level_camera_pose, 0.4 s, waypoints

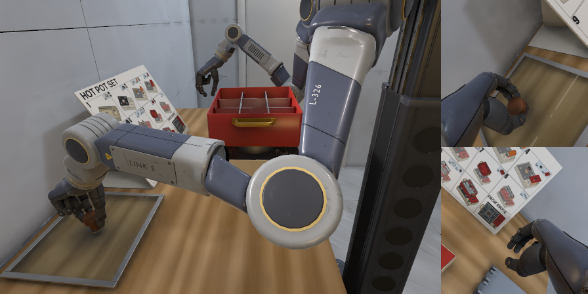R -60 256 1035, 0 100 0, -100 0 -6, 14, tips 15 32 125, 24 61 126, 6 61 125, -10 40 66, -22 39 60. L -288 360 435, 0 100 0, 85 0 -52, 29, tips 16 -24 124, 24 -68 125, 6 -68 125, -10 -42 56, -22 -42 51. Base. Camera 399, -2 43 90, 100 5 0
R485564509500600500400500494014t500500500i500500500m500500500r500500500l500500500 L428590359500600500585500448029t500500500i500500500m500500500r500500500l500500500 B500500500

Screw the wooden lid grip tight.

R485564509500600500400500494015t500499500i500501500 L428590359500600500582500443014t502463485i497519494m500519492
